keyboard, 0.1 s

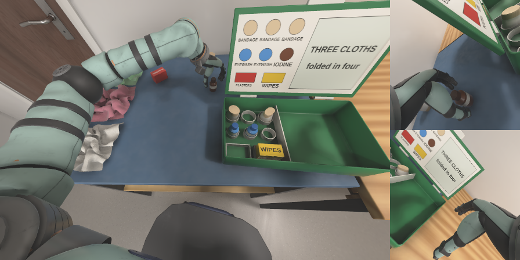R 462 218 124, 0 100 0, 6 0 100, 81, tips 13 -10 103, 18 88 105, 3 89 105. L 48 347 423, 0 100 0, -86 0 -51, 56, tips 13 -5 105, 18 -74 105, 3 -74 106. Base. Head 14 43. Camera 1211, -6 86 51, 100 7 0

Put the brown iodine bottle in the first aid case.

L> f3
